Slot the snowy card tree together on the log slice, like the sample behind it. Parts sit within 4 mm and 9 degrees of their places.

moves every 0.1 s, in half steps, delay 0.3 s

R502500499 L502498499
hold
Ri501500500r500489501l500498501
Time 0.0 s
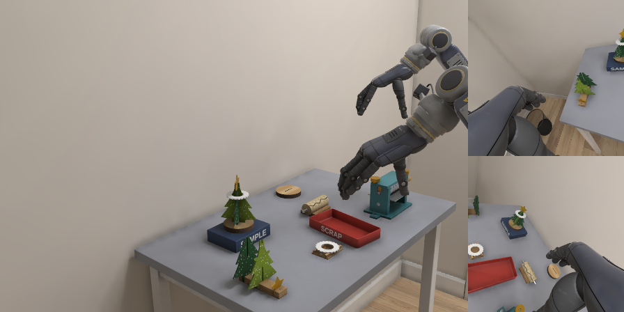C518 R602584598491599493402492518096t515488623i521606624m504606625r487607622l472604602e683593608 L565592481492599514600508502096t515512623i521394624m504394625r487393622l472396602e600572400

Ri502500500m501500500r500458494l502476507
Rm502500500r502436467l506446496
Rm502500500r503448447l507438468
Ri501500500r502475456l504461454
Rl502488462
hold
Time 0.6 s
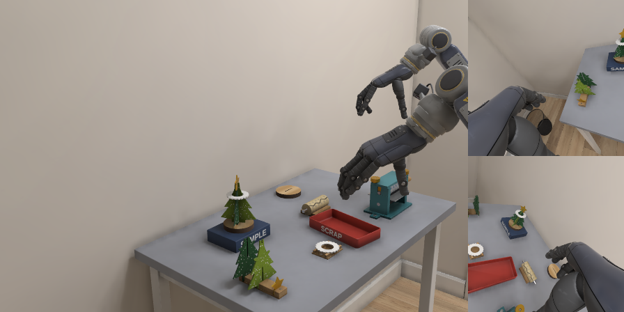C518 R602584598491599493402492518096t515488623i523605624m505606625r488551604l476564606e683593608 L565592481492599514600508502096t515512623i521394624m504394625r487393622l472396602e600572400

Rr500501495l501501494
R504494499r500500498l500500498 L502496499
R504484499r500500498e500484500 L502484499e498486501
R502470499r500500498e500470500 L504470499e498470501
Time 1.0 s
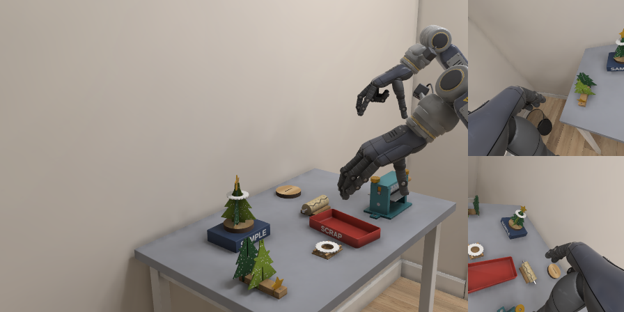C518 R602584598491599493402492518096t515488623i524605624m506606625r490539570l479539561e683593608 L565592481492599514600508502096t515512623i521394624m504394625r487393622l472396602e600572400

R503458501r500500498e497460499 L504458499e499460503
R504448499r500501499e496452500 L504450499e497454503
R502446499r500501499e496450500 L502446499e497452503
R502450499e497452499 L502450499e497454503
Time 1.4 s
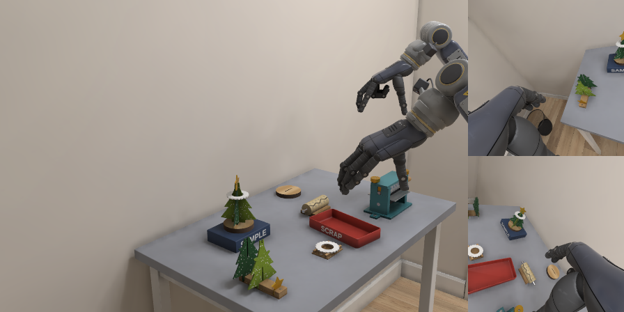C518 R602579598491599493402492518096t515488623i524605624m506606625r490539567l478539560e683587608 L565588481492599514600508502096t515512623i521394624m504394625r487393622l472396602e600566400

R502454499e498454501 L503454501e499454503
R504460499e500462500 L503460501e499460503
R504462500e500464500 L502462499e498464501
R503462501e499464498 L504464499e498466501
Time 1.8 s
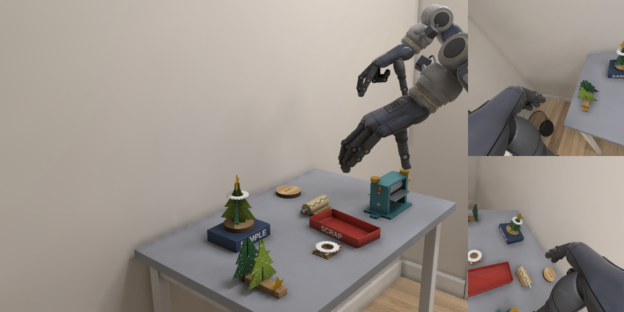C518 R602567598491599493402492518096t515488623i524605624m506606625r490540566l478539560e682576608 L565575481492599514600508502096t515512623i521394624m504394625r487393622l472396602e600556400

R502460499e499460498 L504460499e498462501
R502456499e500458500 L502456499e498456501
R504460499e500460500 L502460499e500458500
R504470499e502470499 L504470499e500466500
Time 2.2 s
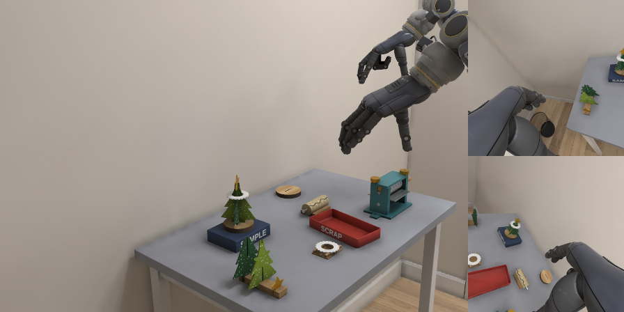C518 R602559599491599493402492518096t515488623i524605624m506606625r490540566l478539560e682568608 L566568481492599514600508502096t515512623i521394624m504394625r487393622l472396602e600547400

R502486499e501484497 Le500482500
L502496499
hold
hold
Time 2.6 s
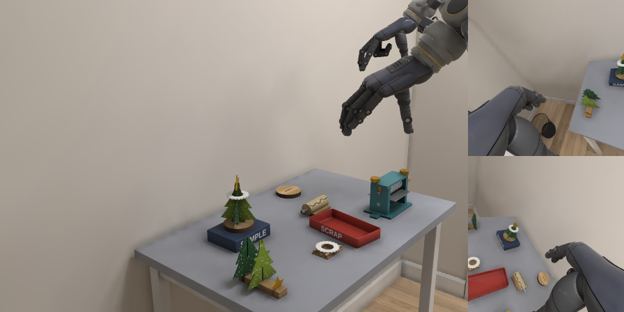C518 R602552598491599493402492518096t515488623i524605624m506606625r490540566l478539560e683561608 L566561481491599514600508502096t515512623i521394624m504394625r487393622l472396602e600540400

hold
hold
B503500499
B511501498
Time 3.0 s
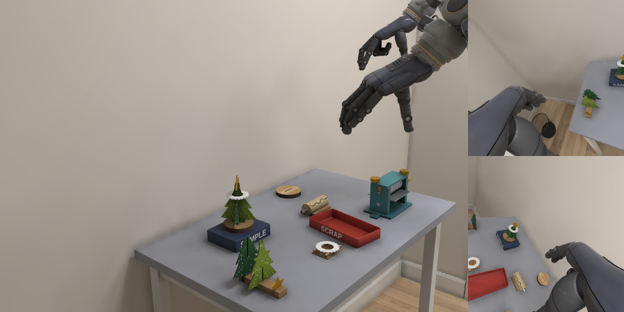C518 R602552599491599493402492518096t515488623i524605624m506606625r490540566l478539560e683561608 L565561481492599514600508502096t515512623i521394624m504394625r487393622l472396602e600540400

B520503496
B529504494
B537505492
B544506491
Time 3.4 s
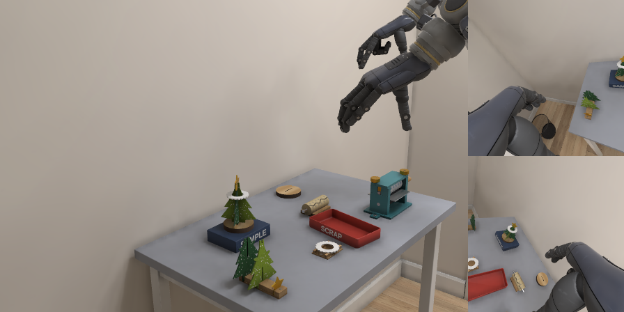C518 R598552601490599493402492519096t515488623i524605624m506606625r490540566l478539560e679561610 L561560484491599514600509501096t515512623i521394624m504394625r487393622l472396602e595540403

B548507491
R504498499 B551507490
B551506490
B550506490
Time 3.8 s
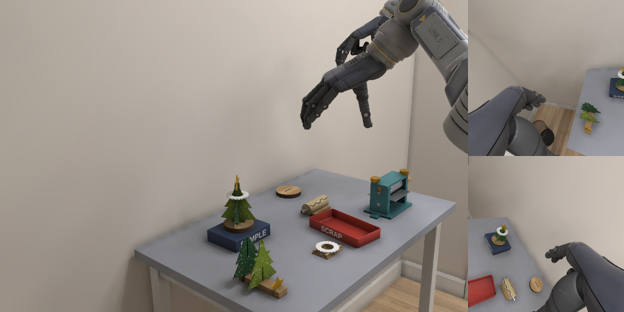C518 R581552612491599493403492521096t515488623i524605624m506606625r490540566l478539560e665561617 L541561496492599514600508498096t515512623i521394624m504394625r487393622l472396602e576540412

B547506490
B543506491
B536505493
B528504494
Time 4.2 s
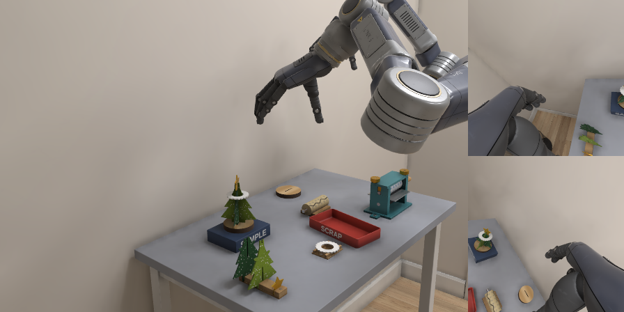C518 R567552623490599494403492524096t515488623i524605624m506606625r490540566l478539560e649561627 L523561507493599515600508495096t515512623i521394624m504394625r487393622l472396602e553540424

B520502496
B511501498
hold
hold
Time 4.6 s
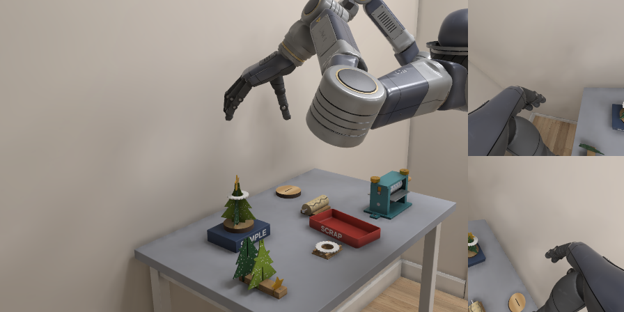C518 R557552630490599494404492526096t515488623i524605624m506606625r490540566l478539560e639561633 L511561516493599515599508493096t515512623i521394624m504394625r487393622l472396602e540540432

hold
hold
hold
hold
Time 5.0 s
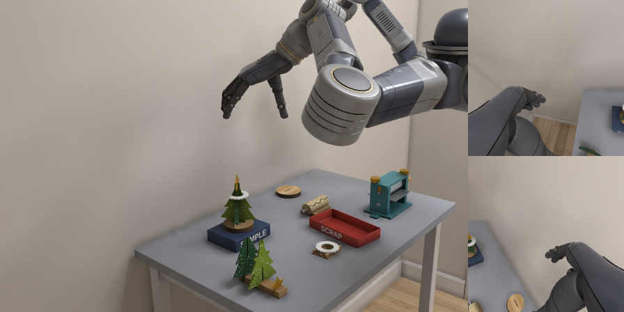C518 R558552630490599494404492526096t515488623i524605624m506606625r490540566l478539560e639561633 L512560516492599515599509493096t515512623i521394624m504394625r487393622l472396602e539540433

hold
hold
hold
R499508486498502501500t500508501i500489501m500492500 L500484494
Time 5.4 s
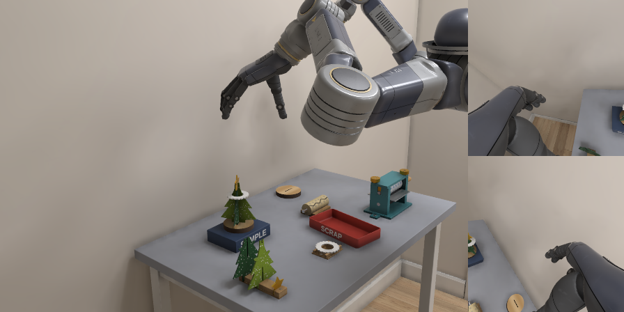C518 R557552630490599494404492526096t515488623i524605624m506606625r490540566l478539560e638561633 L511561516493599515599508493096t515512623i521394624m504394625r487393622l472396602e539540433

R488520470496504501500t500512501i500485501m500488500 L493468488
R478532449493506503500t500512501i500487500m500488500 L487450479
R473542431489508504500t500512500i500489500m500488500 L485438474e510470487
R470550419487510505500t500513500i500488500m500488500 L488446475e516460485
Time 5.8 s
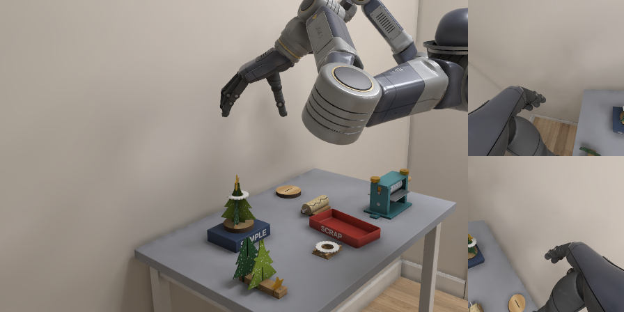C518 R556554627490599493404492527088t515495624i524595626m506599625r490540566l478539560e638563632 L510557515493599515599508493096t515512623i521394624m504394625r487393622l472396602e539539432

R469554416488510507500t500513500i500487500m500488500 L493460481e518460484
R470556417488510507500t500512500i500488500m500488500 L498478490e512474491
R469556420487510505500t500511500i500495500m500488500
R468558418487510505500t500508500i500495500m500495500
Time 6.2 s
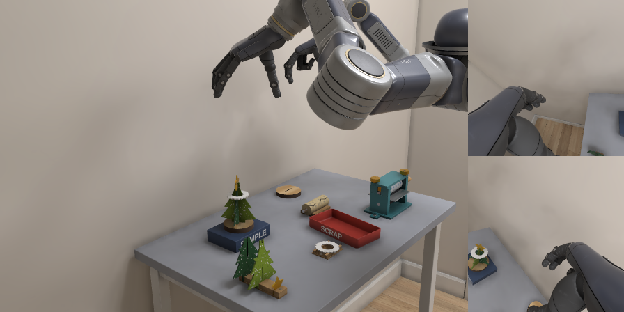C518 R548565610485598485407491535058t515510624i524580625m506585625r490540566l478539560e633573627 L507546510493599515599508493096t515512623i521394624m504394625r487393622l472396602e542531429

R468558418487512505500t500502500m500495500e483542462
R469558420487512505500t500498500i500499500m500499500e487540462
R471560421487510505500t500504499i500497499m500495499l501500499e488540458
R471562421488510507500t500502500i501500500m500499500l501500500e489542455
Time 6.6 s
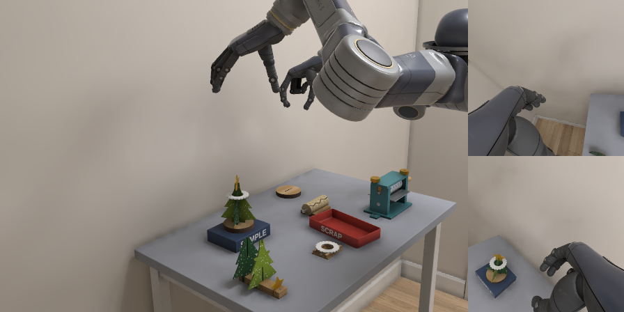C518 R539579590479595476411491544039t515520624i524572625m506574625r490540566l478539560e629583619 L507546510493599515599508493096t515512623i521394624m504394625r487393622l472396602e543530429

R471562421486510508500t500505499i500497499m500497499l500500499e491538454
R469562422485510506500t500500501i500501500m500501500l500500501
R470564424487512505500
R472566423487512505500i500502501
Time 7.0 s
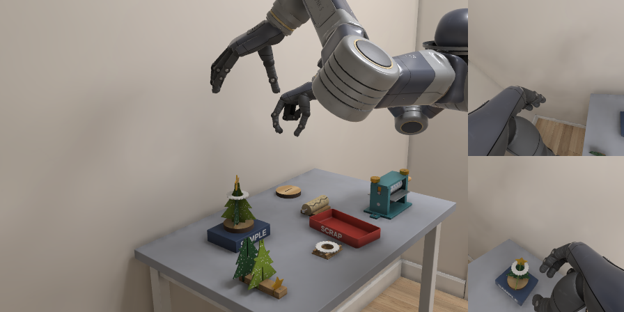C518 R533591574473591469414492551035t515522624i524571625m506571625r490540566l479539559e626591609 L507546510493599515599508493096t515512623i521394624m504394625r487393622l472396602e543530429

R473566425488510507500
R471564426488510507500e492520458
R473566425488510507500e488514459
R473568427487512505500
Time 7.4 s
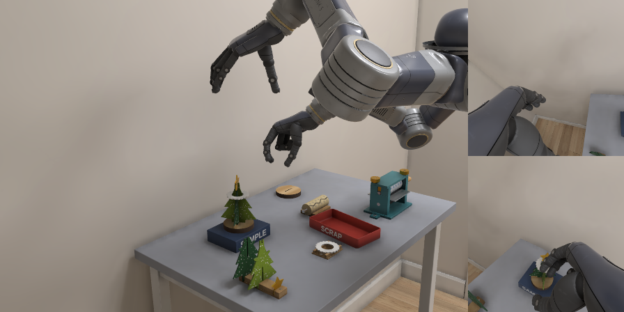C518 R525606557467587463419494558036t515521625i524573625m506572625r490540566l479539560e624598598 L507546510493599515599508493096t515512623i521394624m504394625r487393622l472396602e543530429

R472568429485512506500
R473564431488510507500
R477560436490510506500
R483546451491508504500
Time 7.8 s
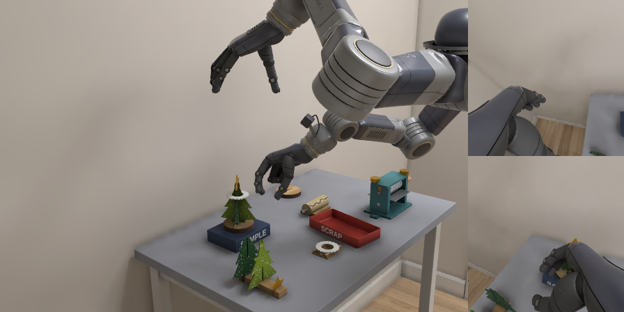C518 R517621540460581457424497565036t515521625i524573626m506572625r490540566l479539560e621601588 L507546510493599515599508493096t515512623i521394624m504394625r487393622l472396602e543530429

R490528469493506503500
R495512487
R501502497
hold
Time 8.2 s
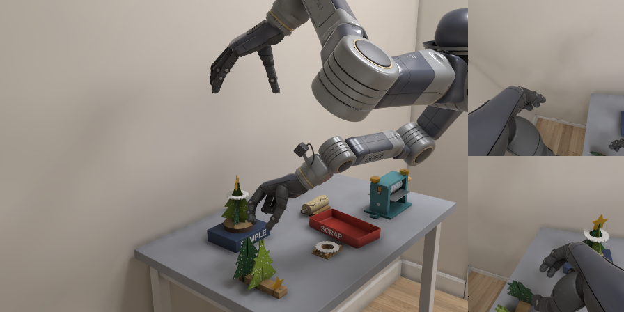C518 R513632529455577454428500570036t515521625i524573626m506572625r490540566l479539560e618602580 L507546510493599515599508493096t515512623i521394624m504394625r487393622l472396602e543530429

hold
hold
hold
L504498500
R504496500 L507496502
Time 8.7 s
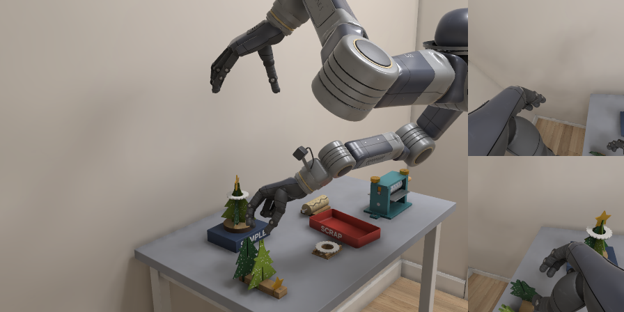C518 R512632528455577454429500570036t515521625i524573626m506572625r490540566l479539560e618602580 L507546510493599515599508493096t515512623i521394624m504394625r487393622l472396602e543530429

hold
hold
hold
hold
R496510495t500507500i500494500m500496501
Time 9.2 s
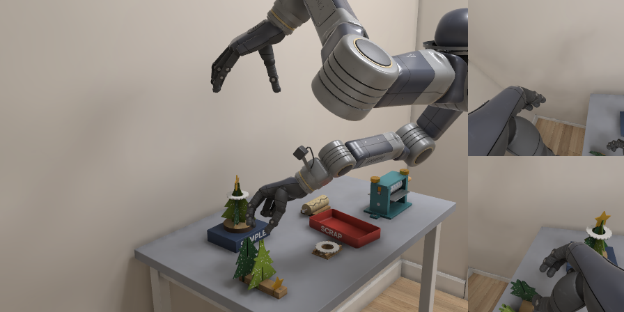C518 R513632529455577454429500570036t515521625i524573626m506572625r490540566l479539560e618602580 L507545510493599515599508493096t515512623i521394624m504394625r487393622l472396602e543530429

R489522489e483490496
R484530482t500507499i500494499m500495500
R481534479t500506500i500494500m500494500
R484532481500498500500t500505500i500495500m500494500
R488524485t500504500i500496500m500495500
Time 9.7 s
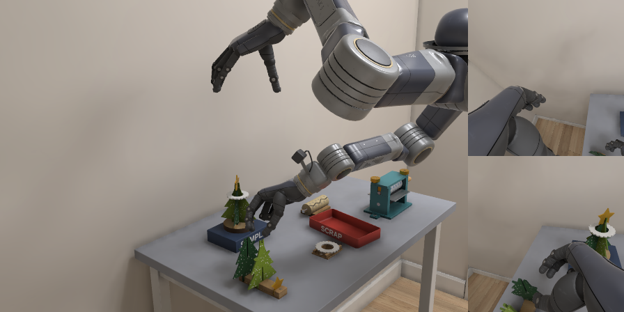C518 R510636526455577454429500570025t515528625i524567625m506568626r490540566l479539560e615600579 L507545510493599515599508493096t515512623i521394624m504394625r487393622l472396602e543530429

R495512493t500505500i500494500m500494500
Rt500505500i500495500m500494500
Rt500505500i500495500m500494500
R503498501t500506500i500494500m500494500
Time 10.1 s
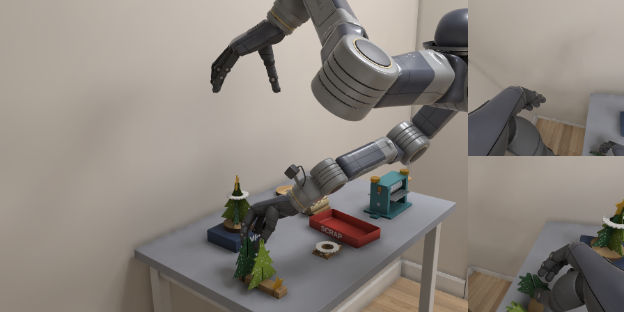C518 R507642523456577454428500569014t515533625i524561625m506562626r490540566l479539560e612599575 L507545510493599515599508493096t515512623i521394624m504394625r487393622l472396602e543530429

Rt500506500i500494500m500494500
Rt500505500i500494500m500494500
Rt500505498i499498499m500498498l500500499
Rt501510496i498497498m500497497r500500498l500500498
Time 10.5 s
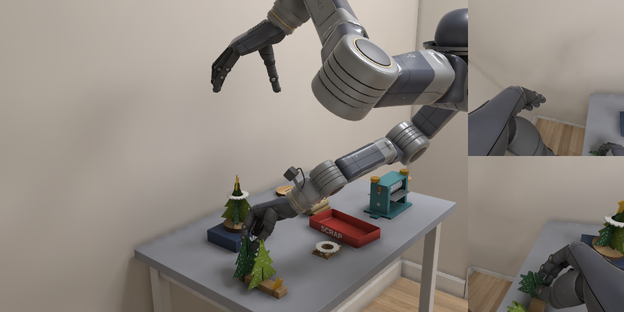C518 R507642523455577454428500569002t515539625i524555626m506555626r490540566l479539560e612599575 L507545510493599515599508493096t515512623i521394624m504394625r487393622l472396602e543530429

Rt501514494i498496497m500496496r500500497l501500497
Rt501512495
R504496500t501512496i499493498m500493498r500500497l501501497
R504482500m499493498r500500497
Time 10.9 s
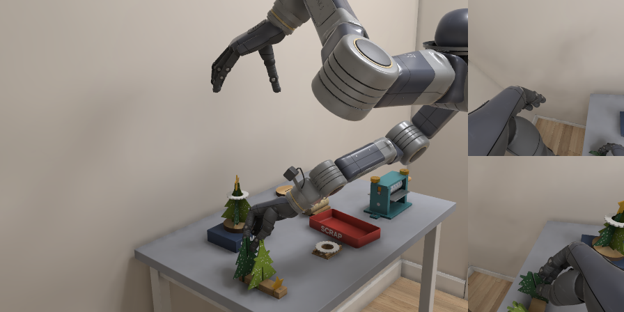C518 R507642523455577454428500569000t515540624i523554626m506554625r490540564l479539558e612599575 L507545510493599515599508493096t515512623i521394624m504394625r487393622l472396602e543530429

R505464502l501500498
R510446515m499494497r500500497l500500498
R521440531
R537456556r500501497l500500498e536516542
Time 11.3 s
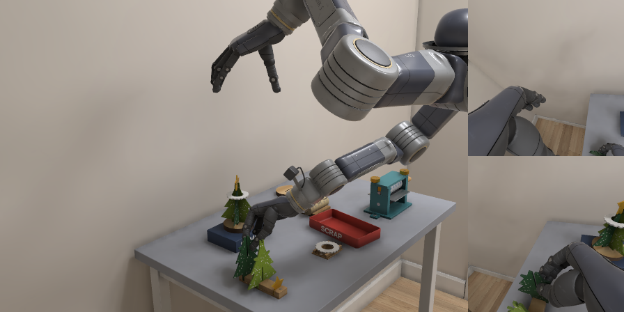C518 R507639523455577454428500569000t515540625i524553626m506553626r490540561l479540556e612599576 L507545510493599515599508493096t515512623i521394624m504394625r487393622l472396602e543530429

R552474576503502501500e557526546
R558482587r500501498l500501498e572530541
R558484587e576530530
R556486588502500499500e577528521
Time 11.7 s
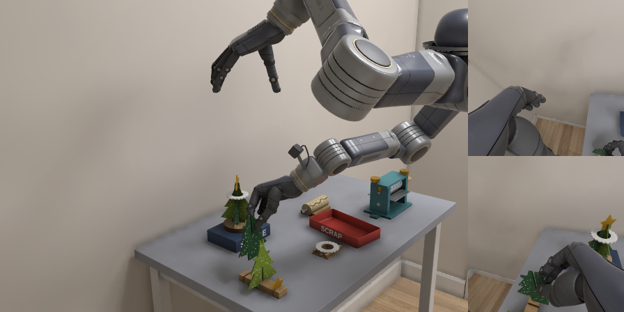C518 R512629532455577454428499570000t515540625i524553626m506553626r490541558l479540553e621603584 L507545510493599515599508493096t515512623i521394624m504394625r487393622l472396602e543530429

R556486588r500501499l500501499e578524512
R554486588503500501500e576520502
R551486592503502501500e571518496
R547490593502502499500r499501499
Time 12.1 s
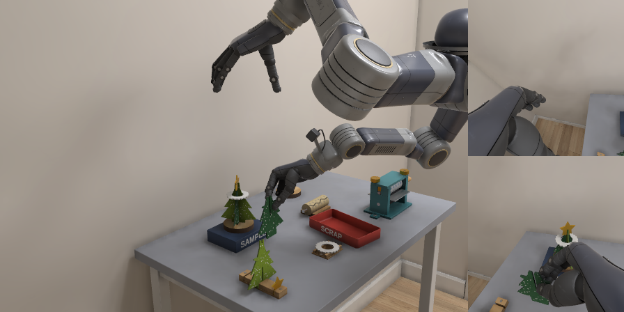C518 R526625554455578456429498570000t515540625i524553626m506553626r490541557l478541552e638609588 L507545510493599515599508493096t515512623i521394624m504394625r487393622l472396602e543530429

R544492595504500499500
R538492597
R533494599503500501500e532500505
R530496602503502501500e524496516
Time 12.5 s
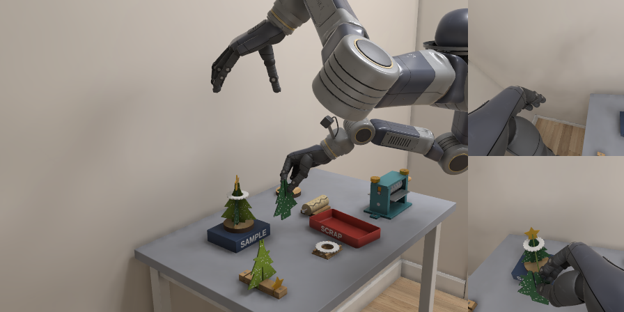C518 R535623571454578458430497571000t515540625i524553626m506553626r490542556l478542551e653612586 L507545510493599515599508493096t515512623i521394624m504394625r487393622l472396602e543530429

R526498604504502499500e517492526
R519500604e510486537
R513502604502502499500e507482545
R509504604503502501500e503478551
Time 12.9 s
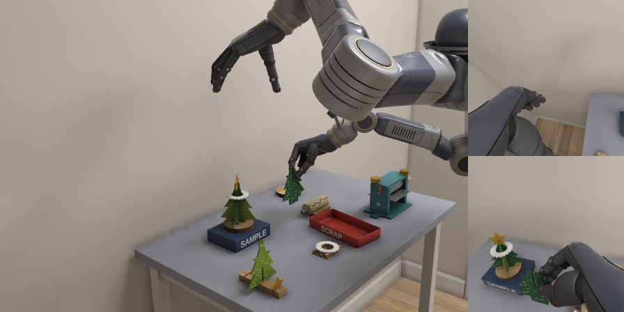C518 R542622593454579460430495571000t515540625i524553626m506553626r490543556l478542551e659612588 L507545510493599515599508493096t515512623i521394624m504394625r487393622l472396602e543530429

R506506603
R502506604503502501500
R502506603504502500500
R502506603
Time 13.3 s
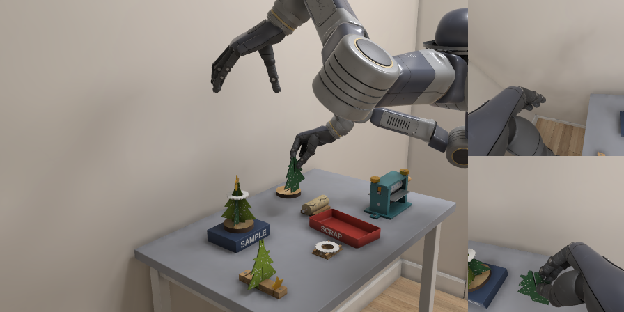C518 R545623616454580461430494572000t515540625i524553626m506553626r490543556l478542551e660607599 L507545510493599515599508493096t515512623i521394624m504394625r487393622l472396602e543530429

R501506601
R501512594502502499500
R500522582
R502530549503502501500e488484518
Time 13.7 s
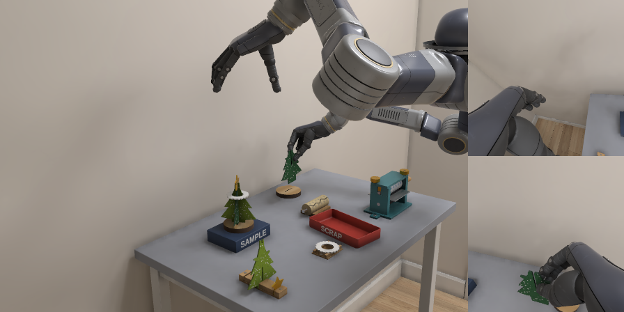C518 R545625642454580463431493572000t515540625i524553626m506553626r490543556l478542551e657600609 L507545510493599515599508493096t515512623i521394624m504394625r487393622l472396602e543530429

R503530518
R503522503
R501510497
hold
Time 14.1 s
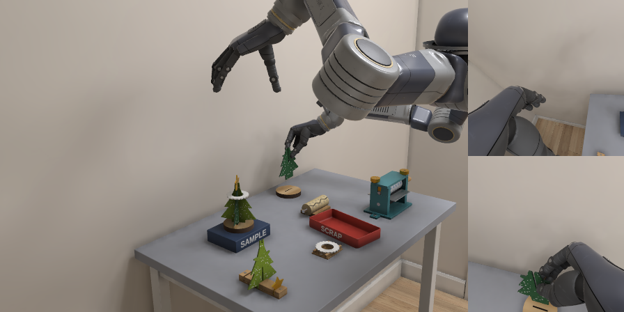C518 R545631654453581464431493572000t515540625i524553626m506553626r489543556l478542551e654597614 L507545510493599515599508493096t515512623i521394624m504394625r487393622l472396602e543530429

L502500499
hold
hold
R504498499
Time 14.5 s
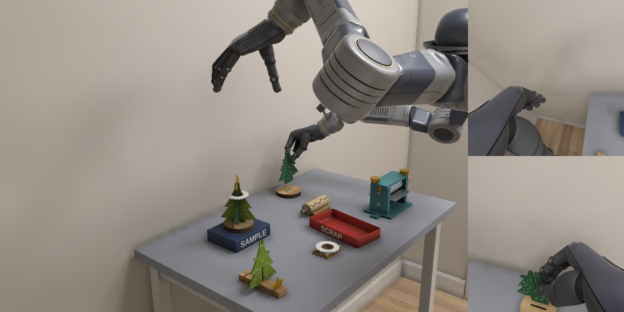C518 R544633654453581464432492573000t515540625i524553626m506553626r490543556l478542551e654597613 L507545510493599515599508493096t515512623i521394624m504394625r487393622l472396602e543530429

hold
R502506499
R499522498497498499500
R499528498
R499522498497498499500
R501514497
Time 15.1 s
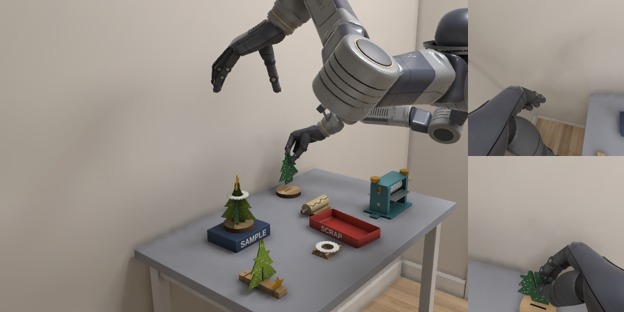C518 R544636654454581463431493572000t515540625i524553626m506553626r490543556l478542551e653597613 L507545510493599515599508493096t515512623i521394624m504394625r487393622l472396602e543530429

R504510499
R504506499
hold
hold
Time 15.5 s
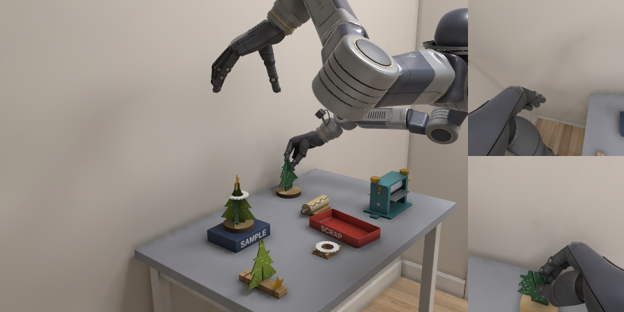C518 R544639654454581462430494572000t515540625i524553626m506553626r490543556l478542551e652598613 L507546510493599515599508493096t515512623i521394624m504394625r487393622l472396602e543530429

R499500498
R497502497
R500504500495500504500
R506504504491500506500
R509506505492500507500
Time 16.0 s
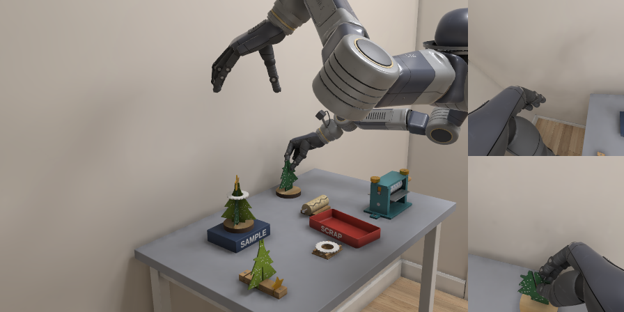C518 R544640654454580462431494572000t515540625i524553626m506553626r490543556l478542551e652598612 L507545510493599515599508493096t515512623i521394624m504394625r487393622l472396602e543530429

R509508505494500507500
R508508503495500504500
R504506500
hold
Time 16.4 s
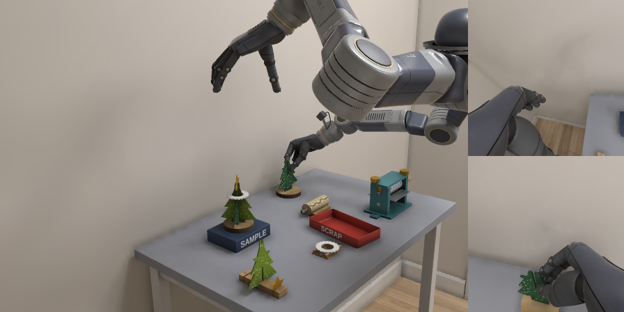C518 R544641655451576458431495572000t515540625i524553626m506553626r490543556l478542551e651598612 L507545510493599515599508493096t515512623i521394624m504394625r487393622l472396602e543530429

hold
hold
hold
hold
R501500497
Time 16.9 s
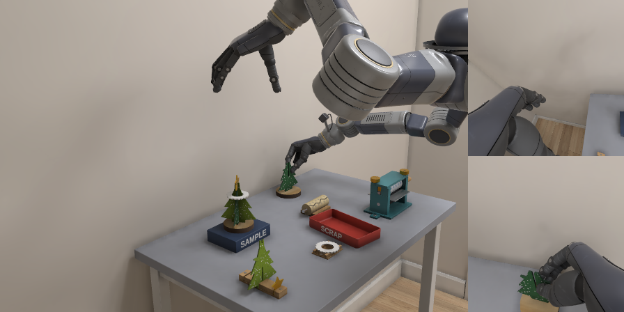C518 R545642655450575457431495572000t515540625i524553626m506553626r490543556l478542551e651598611 L507545510493599515599508493096t515512623i521394624m504394625r487393622l472396602e543530429

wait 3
Rt501506498i499497499m500497499
Rt500499500i500499500m500499500
Rt500498500i500502500m500502500
Rt500498500i500503500m500503500
Rt500497500i500505500m500504500
Rt500494500i500507500m500507500r500499502l500499501
R502498499r500498506l500500503
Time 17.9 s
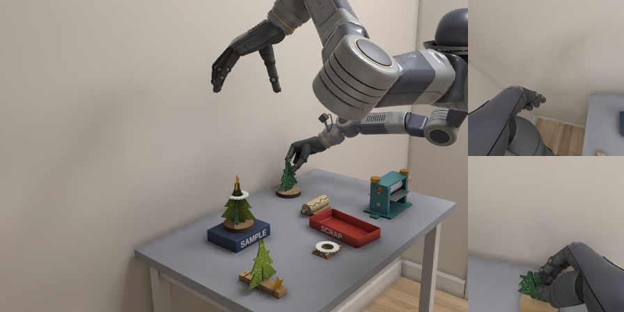C518 R545642655450575457431495572003t515537625i524555626m506555626r490543556l478542551e651598611 L507545510493599515599508493096t515512623i521394624m504394625r487393622l472396602e543530429

Rt500497500r500499504l500499503
Ri500501500r500499503l501498506
Rr500499505
Rl501500503
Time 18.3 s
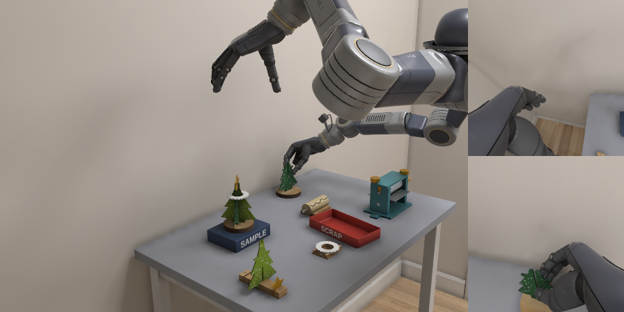C518 R545643655450575457431495572015t515532625i524562626m506561626r490541560l478541553e651598611 L507545510493599515599508493096t515512623i521394624m504394625r487393622l472396602e543530429

Rr500500504l501500502
hold
hold
R502482499t500493500i500507500m500507500r500500501l500500501
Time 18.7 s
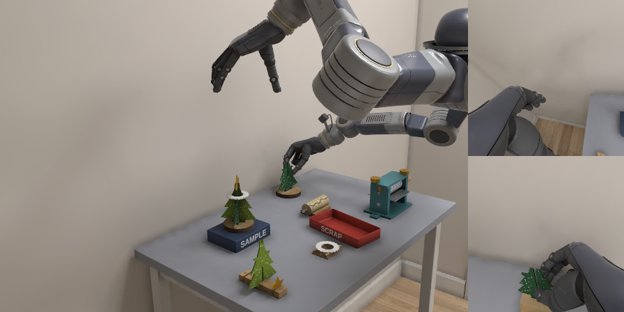C518 R545643655450575457431495572015t515532625i524562626m506562626r490540565l479540558e651598611 L507545510493599515599508493096t515512623i521394624m504394625r487393622l472396602e543530429

R503462497t500489500i500511500m500511500
R505442485
R506432465e527500504
R510446434e534512489
R515468406
